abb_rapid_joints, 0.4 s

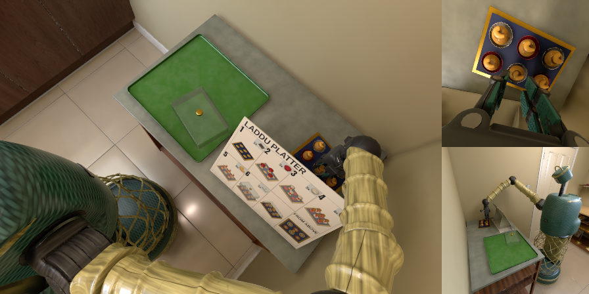R joints 144 46 4 93 130 54 13, 720 -582 84, 1 0 -100, -13 -99 0, 34. Torso joints 599. Base. Camera 327 -379 930, 25 15 -96, 63 -78 4
MoveAbsJ [143.9,46.3,3.6,93.3,130.2,53.7,13.4], vmax, fine, tool0;
g_MoveTo 34.0;
Set_torso [599.0];
Set_base [0.0,0.0,0.0];

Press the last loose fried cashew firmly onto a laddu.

MoveAbsJ [143.1,46.5,3.8,93.2,130.0,53.1,13.4], vmax, fine, tool0;
